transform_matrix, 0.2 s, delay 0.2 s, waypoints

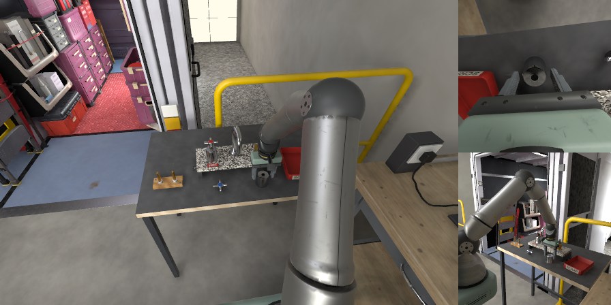R 562 -84 49, 0 0 -100, 3 100 0, 66. Base. Head -8 44. Camera 14 138 736, 71 -10 -70, -15 -99 0
matrix: -1.000 0.031 0.002 0.562 0.031 1.000 -0.001 -0.084 -0.003 -0.001 -1.000 0.049; gripper: 0.066
base: 0.000 0.000 0.000
head: -0.147 0.770

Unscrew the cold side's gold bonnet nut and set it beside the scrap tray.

matrix: -0.816 0.578 0.003 0.565 0.578 0.816 -0.004 -0.084 -0.004 -0.001 -1.000 0.111
